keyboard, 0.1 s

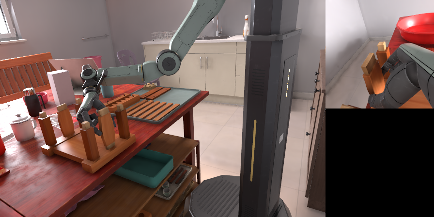R -246 351 756, 61 69 -38, -53 0 -85, 33, tips 18 21 148, 19 92 150, 8 54 76, -13 52 67. Base. Camera 469, -3 36 93, 100 9 0

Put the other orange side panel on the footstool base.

> f2 x16
